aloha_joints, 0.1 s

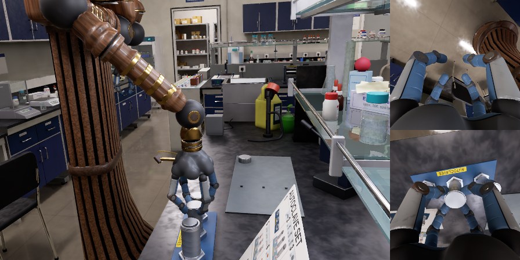R joints 99 101 -134 113 82 -46 -12, 334 -661 120, 0 0 -100, 90 43 0, 47, tips 0 -34 178, 34 0 177, -1 33 178, -32 0 177. L joints -8 -57 96 132 68 -115 108, -56 635 284, 0 0 -100, 90 -43 0, 60, tips 0 40 179, 39 0 178, 0 -39 178, -39 0 178. Torso joints 514. Base. Camera 307 -1537 606, 4 96 -27, 100 -6 -4
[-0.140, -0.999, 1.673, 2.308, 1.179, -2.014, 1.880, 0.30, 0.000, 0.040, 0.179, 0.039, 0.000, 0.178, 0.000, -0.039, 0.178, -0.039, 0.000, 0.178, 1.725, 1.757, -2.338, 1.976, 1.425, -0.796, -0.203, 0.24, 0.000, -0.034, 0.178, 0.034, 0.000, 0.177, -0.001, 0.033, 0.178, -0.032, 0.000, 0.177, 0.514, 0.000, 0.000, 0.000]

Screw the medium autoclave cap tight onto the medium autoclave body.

[-0.137, -0.996, 1.665, 2.306, 1.171, -2.010, 1.875, 0.30, 0.000, 0.040, 0.178, 0.040, 0.000, 0.179, 0.000, -0.040, 0.179, -0.040, 0.000, 0.179, 1.745, 1.726, -2.313, 1.973, 1.404, -0.831, 0.212, 0.17, 0.000, -0.006, 0.162, -0.005, 0.000, 0.154, 0.000, -0.007, 0.153, 0.006, 0.000, 0.154, 0.518, 0.000, 0.000, 0.000]
